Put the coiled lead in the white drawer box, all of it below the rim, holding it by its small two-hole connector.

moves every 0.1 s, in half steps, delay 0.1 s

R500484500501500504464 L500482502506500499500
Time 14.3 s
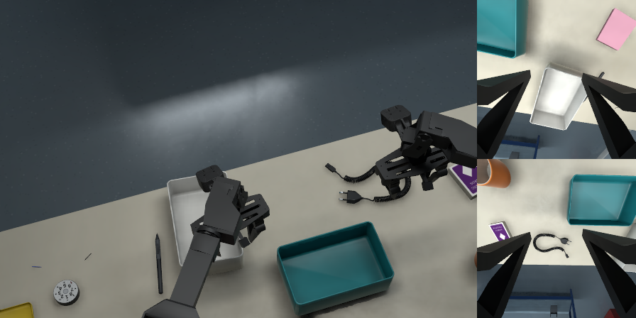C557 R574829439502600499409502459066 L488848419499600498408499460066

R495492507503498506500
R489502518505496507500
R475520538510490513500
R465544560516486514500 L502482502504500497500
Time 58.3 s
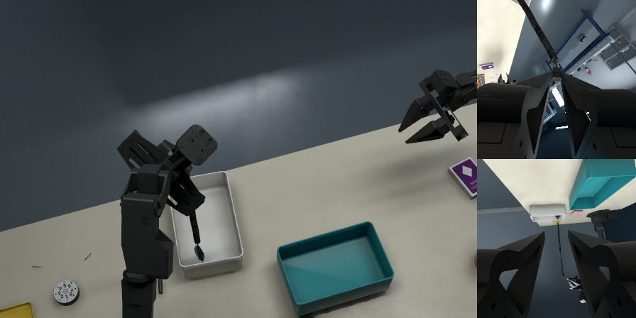C557 R576836475421549465540499408030 L468760422512556582435442549011

hold
hold
hold
hold
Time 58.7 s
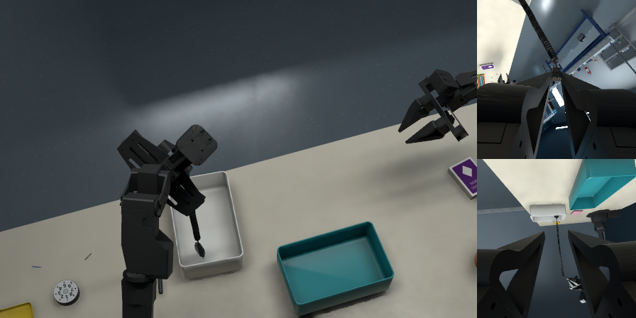C557 R576836475421549465540499408030 L468760422512556582435442549011

hold
hold
hold
L499486494
L501492494
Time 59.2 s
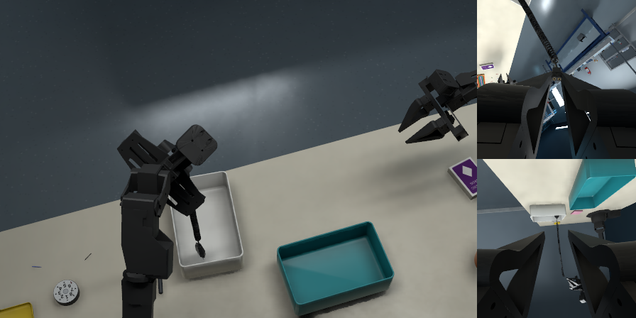C557 R576836475421549465540499408030 L468760422512556582435442549011

L505502495
L510510497506502499500
L522516497506504497500
L531524503506506497500
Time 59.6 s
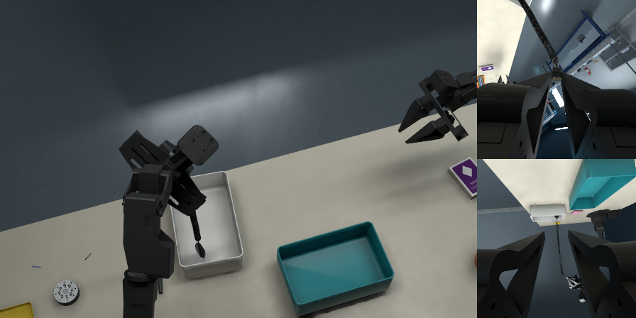C557 R576836475421549465540499408030 L469763423511557582435442549011

L542530512503510495500
L552534520501510496500
L553540526498506490500
L552554535491498483500
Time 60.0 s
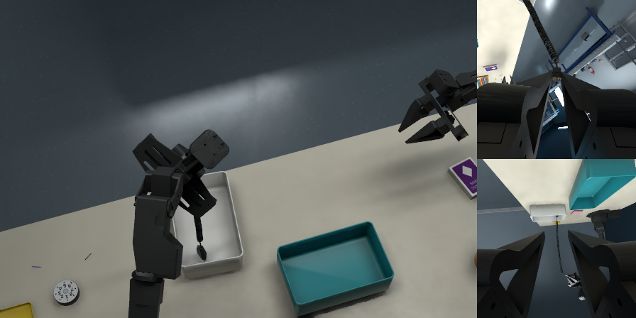C557 R576836475421549465540499408030 L473769425514557581437443552011

L541570544484486474500
L528580550478474465500
L514584554475462457500
L501586559472452452500
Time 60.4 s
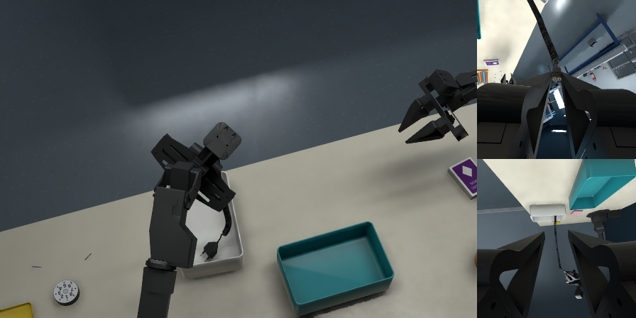C557 R576836475421549465540499408030 L481781432518562577427456553011

L493582562472446450500
L484578567474442449500
L478570568476440451500
L474560569479438453500
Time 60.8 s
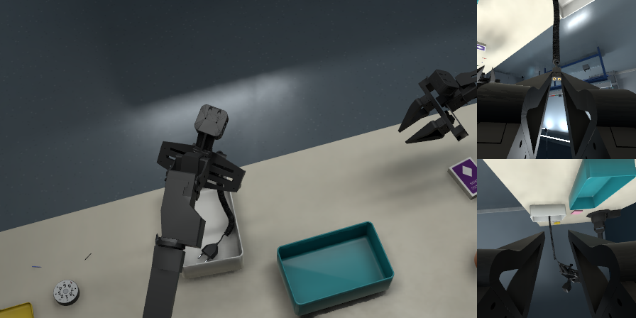C557 R576836475421549465540499408030 L482796440516570570409484537011

L469556565481436454500
L467554564481436454500
L460550559483434456500
L456550553483432458500
